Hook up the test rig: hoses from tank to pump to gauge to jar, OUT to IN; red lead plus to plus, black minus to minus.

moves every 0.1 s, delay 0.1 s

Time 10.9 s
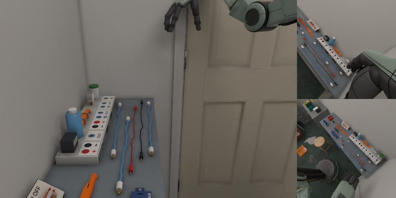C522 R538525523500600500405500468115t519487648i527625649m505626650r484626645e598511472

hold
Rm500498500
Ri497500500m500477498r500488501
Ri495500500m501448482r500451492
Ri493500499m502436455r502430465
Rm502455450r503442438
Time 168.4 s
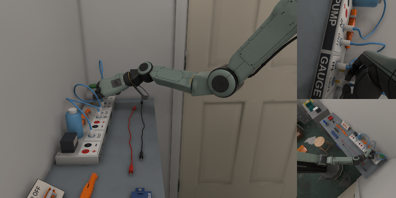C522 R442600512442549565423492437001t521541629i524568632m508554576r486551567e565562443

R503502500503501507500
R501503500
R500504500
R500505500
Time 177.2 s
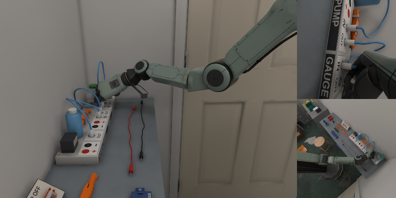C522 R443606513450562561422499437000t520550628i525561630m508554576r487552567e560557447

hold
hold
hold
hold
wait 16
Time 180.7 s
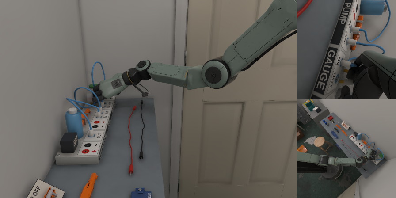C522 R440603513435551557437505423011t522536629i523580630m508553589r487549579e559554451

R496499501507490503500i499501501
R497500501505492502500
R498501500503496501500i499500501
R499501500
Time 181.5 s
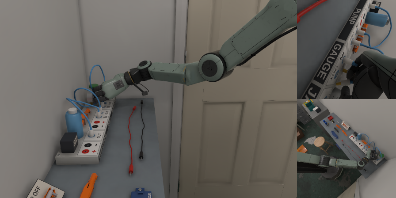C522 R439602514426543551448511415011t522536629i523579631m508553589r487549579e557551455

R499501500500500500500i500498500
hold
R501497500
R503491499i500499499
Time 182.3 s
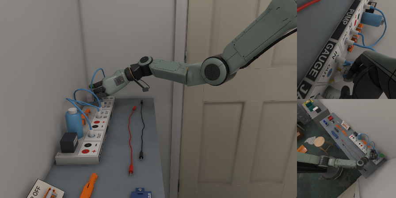C522 R440594512426542552447510416009t522536629i523576630m508553589r487549579e561555451

R497480488499503505500
R497484490499502504500
R498490494499501503500
R499495498
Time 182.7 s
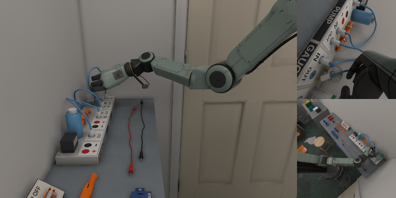C522 R439586507425539554443504418010t522536629i523577631m508553589r487549579e563559447

hold
hold
hold
hold
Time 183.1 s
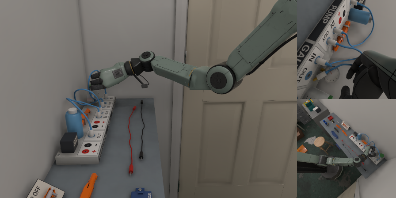C522 R439585507425538554443504418010t522536629i523577631m508553589r487549579e563559447

hold
R501497496496500501500
R503493491491500502500
R504490488487500502500
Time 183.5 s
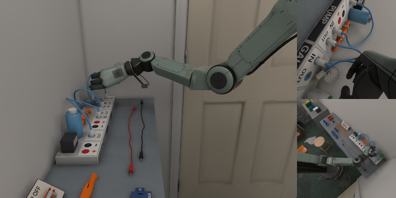C522 R439585506425540552443500418010t522536629i523577631m508553589r487549579e564560446

R504489485484499503500
R502490484485499503500
R499493483487499502500
R495496481489499502500
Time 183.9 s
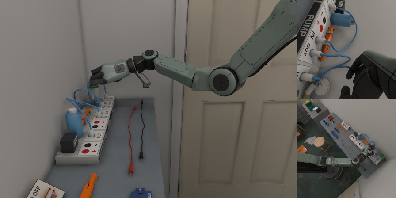C522 R441581498423548542444479420010t522536629i523577631m508553589r487549579e565561445

R492499481491500502500
R490501484493500501500
R489502488495500501500
R489502495
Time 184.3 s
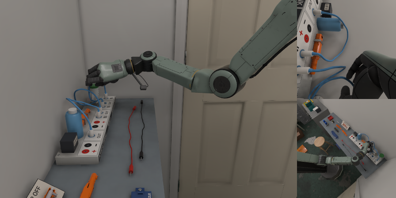C522 R437580491422551535445468423010t522536629i523577631m508553589r487549579e564561443

R491501501
R495500503
hold
hold
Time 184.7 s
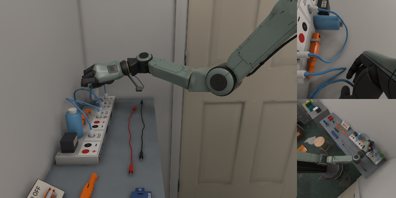C522 R433581490421551535445467423010t522536629i523577631m508553589r487549579e562559444

hold
R503500497t500503500i500497500
R505500495t500502499i500498499
R504501497t501506497i501494497m500500498r500500498
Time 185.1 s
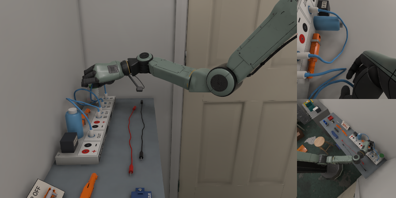C522 R435581489421551535445467423007t522538629i524575630m508553589r487549579e563561443

Rt500501500i500498500m500500501r500500501
R500500500t500502501i500497502r500500501
Ri500497502
Rt500503500i501495500
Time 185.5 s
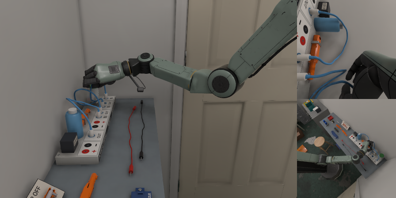C522 R435581489421551535445467423003t522540629i524572631m508552590r487549580e563561443

Rt500504500i501494500
Rt500504500i501495500
Rt500504500i500495500
Rt500504499i500495499
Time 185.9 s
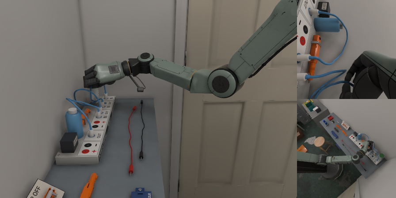C522 R435581489421551535445467423000t522543629i525566631m508552590r487549580e563561443

Rt500505499i501494498
Rt501504497i501495497m500500499r500500499
Rt501510495i502490494m500500496r500500497
Rt502515492i503485491r500500496
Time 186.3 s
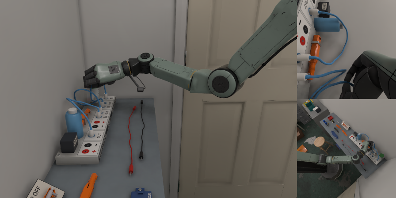C522 R435581489421551535445467423000t522544629i525565631m508553588r487549579e563561443

Rt502516492i503485491m500500496
Rm500500496r500500497
Rm500500496r500500497
Rm500500496r500500497
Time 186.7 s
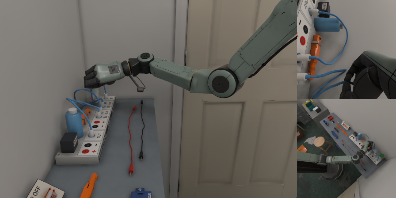C522 R435581489421551535445467423000t523546629i526563631m508553583r487549574e563561443

Rm500500496r500501497
R500500501m500500496r500501497
R500496504500500499500m500500497r500501497
R500492508m500501497r500501497
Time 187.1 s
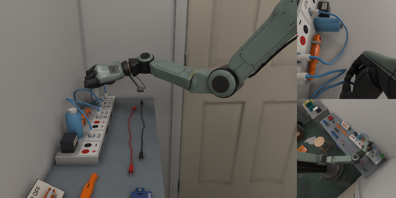C522 R435580490421551535445467423000t523546629i526563631m508553578r487550570e563560443

R500487512500501498500r500501497
R501485515500501497500r500501498
R501484517500501496500r500501499
R501484517500502496500
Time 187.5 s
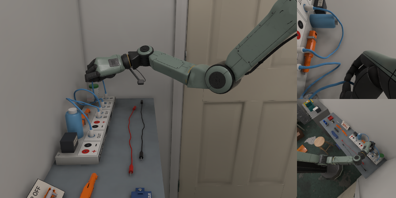C522 R435574496424554536442470424000t523546629i526563631m508554576r487551568e561557447

R502483518499502496500
R503483519499502495500
R504483521498503494500
R505483520497503493500
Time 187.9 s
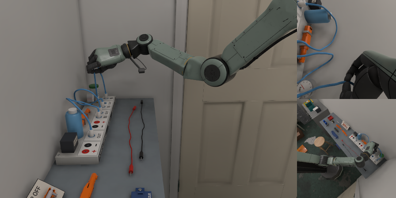C522 R437567505430561537438473427000t523546629i526563631m508554576r487552567e558552453

R510486517497504491500
R514489514496504490500
R519492509495504489500
R524495506495505488500
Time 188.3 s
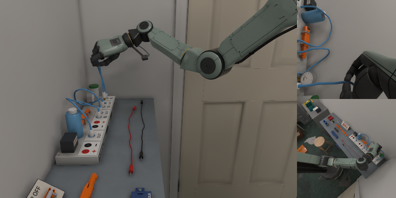C522 R444563511442572537430478432000t523546629i526563631m508554576r487552567e556549457

R526499501494505488500
R526502496493504487500
R524505490492504486500
R521508485491504485500
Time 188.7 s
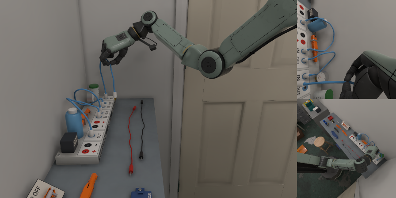C522 R456564510459586532422486440000t523546629i526563631m508554576r487552567e558549458

R518510480491503485500
R515511477490503486500
R513513477490503487500
R511514479490502488500
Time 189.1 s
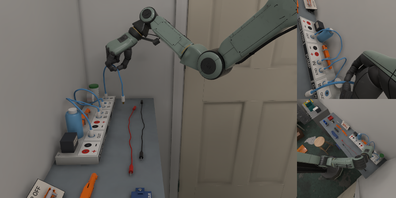C522 R464569500480596521416494445000t523546629i526563631m508554576r487552567e556549456

R509516480490502489500
R507517480491502491500
R506518481491502492500
R505518482490501493500
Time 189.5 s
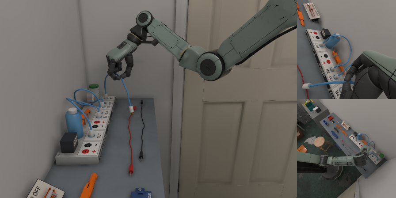C522 R468577490495600507414499449000t523546629i526563630m508554576r487552567e556550454

R504518483490501494500
R503519484491502494500
R502516486493501495500
R502512489495501496500
